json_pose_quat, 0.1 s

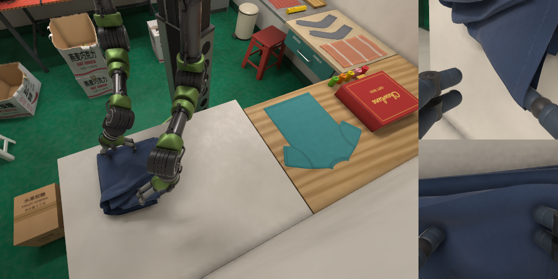R 430 100 56, 1 0 -100, -89 45 0, 83, tips 0 -51 146, 12 49 147, -12 50 147. L 483 370 137, 59 -23 -77, -72 27 -64, 50, tips 0 35 145, 12 -33 147, -12 -32 147. Base. Camera 504 617 865, -41 -28 -87, -63 77 5
{"right": {"position": [0.430, 0.100, 0.056], "rotation": [0.003, -0.523, 0.852, 0.000], "gripper": 0.083, "thumb": [0.000, -0.051, 0.146], "index": [0.012, 0.049, 0.147], "middle": [-0.012, 0.050, 0.147]}, "left": {"position": [0.483, 0.370, 0.137], "rotation": [0.192, -0.536, 0.774, -0.278], "gripper": 0.050, "thumb": [0.000, 0.035, 0.145], "index": [0.012, -0.033, 0.147], "middle": [-0.012, -0.032, 0.147]}, "base": [0.000, 0.000, 0.000]}

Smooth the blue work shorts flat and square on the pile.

{"right": {"position": [0.429, 0.099, 0.055], "rotation": [0.001, -0.522, 0.853, 0.000], "middle": [-0.012, 0.049, 0.147]}, "left": {"position": [0.490, 0.363, 0.149], "rotation": [0.189, -0.535, 0.776, -0.275]}}
